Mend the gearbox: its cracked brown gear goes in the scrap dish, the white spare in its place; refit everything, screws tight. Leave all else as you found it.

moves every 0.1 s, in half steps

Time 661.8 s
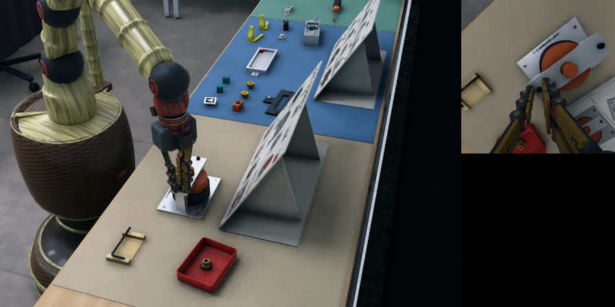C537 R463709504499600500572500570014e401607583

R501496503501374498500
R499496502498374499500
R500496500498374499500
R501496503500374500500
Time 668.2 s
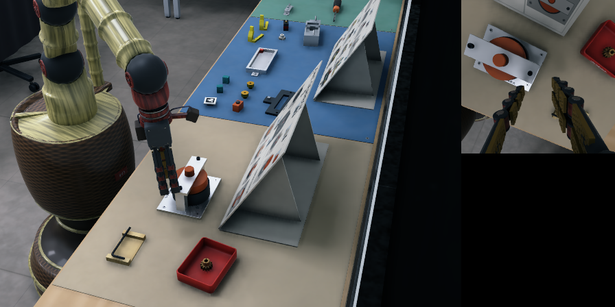C537 R456702499507600500528498404048e395604584

R468502479488392492500
R468502479488394492500
R468502479485394493500
R469504478484394495500
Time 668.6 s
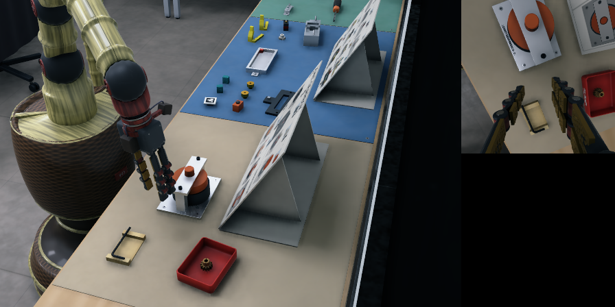C537 R450703494513599499586489450048e391604582

R470506480482392495500
R471506479480394494500
R470510480479394496500
R470510480477394495500
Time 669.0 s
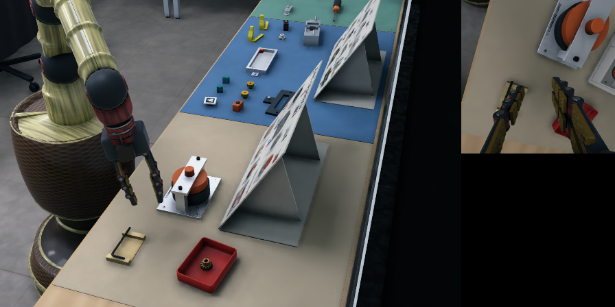C537 R444705489517598498596484525048e387604581

R470510480476394496500
R471508479474396495500
R471510479473396497500
R471510481471396498500
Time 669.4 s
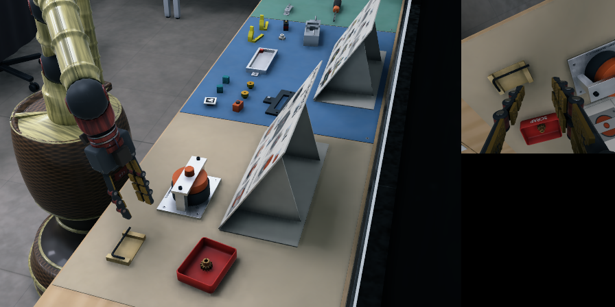C537 R438708485523597496552491585048e384605579

R470510480468396498500
R471510481467396500500
R471510479467396500500
R473510480466396502500
